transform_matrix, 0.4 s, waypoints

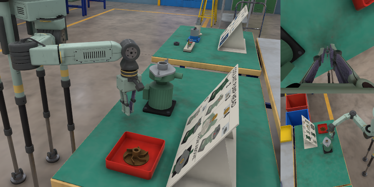R 713 -10 49, 0 0 -100, -29 -96 0, 14. Base. Camera 1318 -735 585, -54 71 -44, 79 62 3
matrix: 0.958 -0.288 0.001 0.713 -0.288 -0.958 0.003 -0.010 0.000 -0.003 -1.000 0.049; gripper: 0.014
base: 0.000 0.000 0.000

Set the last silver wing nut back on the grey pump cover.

matrix: 0.972 -0.234 -0.002 0.726 -0.234 -0.972 -0.002 0.013 -0.002 0.002 -1.000 0.192; gripper: 0.007
